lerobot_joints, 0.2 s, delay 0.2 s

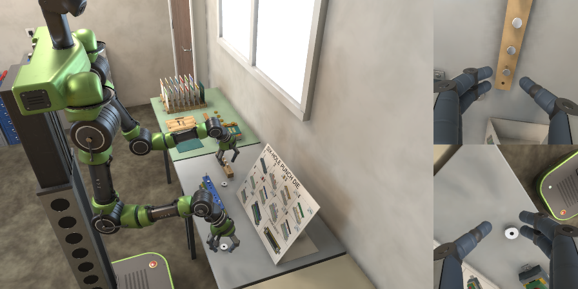R joints 19 -12 119 -9 -67 -167, 422 -357 892, 0 0 -100, -85 52 0, 38, tips 0 -28 145, 12 27 146, -12 27 146. L joints -11 15 88 -12 -65 -162, 621 134 897, 0 0 -100, 100 9 0, 38, tips 0 28 145, 12 -26 146, -12 -28 147. Torso joints 688. Base. Camera 167 -1119 1935, 25 78 -57, 95 -32 -2
{"right_j1.pos": 19.3, "right_j2.pos": -12.2, "right_j3.pos": 118.7, "right_j4.pos": -8.7, "right_j5.pos": -67.2, "right_j6.pos": -167.2, "right_grip.pos": 30, "right_thumb_x.pos": 0.0, "right_thumb_y.pos": -28.2, "right_thumb_z.pos": 145.3, "right_index_x.pos": 11.5, "right_index_y.pos": 26.6, "right_index_z.pos": 146.4, "right_middle_x.pos": -11.5, "right_middle_y.pos": 27.1, "right_middle_z.pos": 146.5, "left_j1.pos": -11.3, "left_j2.pos": 15.4, "left_j3.pos": 88.0, "left_j4.pos": -11.6, "left_j5.pos": -65.1, "left_j6.pos": -162.2, "left_grip.pos": 30, "left_thumb_x.pos": 0.0, "left_thumb_y.pos": 27.8, "left_thumb_z.pos": 145.3, "left_index_x.pos": 11.5, "left_index_y.pos": -26.2, "left_index_z.pos": 146.2, "left_middle_x.pos": -11.5, "left_middle_y.pos": -27.5, "left_middle_z.pos": 146.9, "t1.pos": 687.6, "forward.pos": 0.0, "left.pos": 0.0, "turn_left.pos": 0.0}

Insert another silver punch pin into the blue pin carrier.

{"right_j1.pos": 19.3, "right_j2.pos": -12.2, "right_j3.pos": 118.6, "right_j4.pos": -8.7, "right_j5.pos": -67.2, "right_j6.pos": -167.2, "right_grip.pos": 30, "right_thumb_x.pos": 0.0, "right_thumb_y.pos": -28.3, "right_thumb_z.pos": 145.3, "right_index_x.pos": 11.5, "right_index_y.pos": 26.7, "right_index_z.pos": 146.3, "right_middle_x.pos": -11.5, "right_middle_y.pos": 27.2, "right_middle_z.pos": 146.4, "left_j1.pos": -11.4, "left_j2.pos": 15.3, "left_j3.pos": 86.4, "left_j4.pos": -11.9, "left_j5.pos": -63.3, "left_j6.pos": -161.7, "left_grip.pos": 23, "left_thumb_x.pos": 0.0, "left_thumb_y.pos": 23.8, "left_thumb_z.pos": 145.2, "left_index_x.pos": 11.5, "left_index_y.pos": -22.2, "left_index_z.pos": 146.2, "left_middle_x.pos": -11.5, "left_middle_y.pos": -21.5, "left_middle_z.pos": 145.9, "t1.pos": 687.6, "forward.pos": -0.1, "left.pos": 0.0, "turn_left.pos": 0.0}
